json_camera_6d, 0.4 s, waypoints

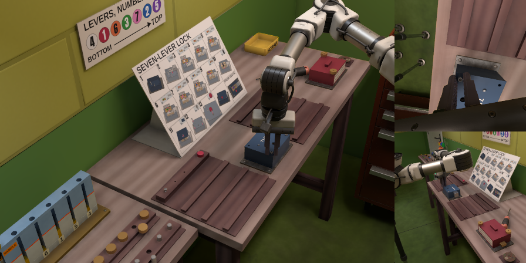R 209 52 1322, 5 81 58, -99 -5 15, 12. Base. Camera 882, -4 -81 -59
{"arm": {"position": [0.209, 0.052, 1.322], "rotation": [-0.151, 0.582, -0.799, -0.987, -0.050, 0.150], "gripper": 0.012}, "base": [0.000, 0.000, 0.000]}

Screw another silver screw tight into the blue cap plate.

{"arm": {"position": [0.209, 0.051, 1.323], "rotation": [0.677, 0.402, -0.616, -0.734, 0.426, -0.529], "gripper": 0.012}, "base": [0.000, 0.000, 0.000]}
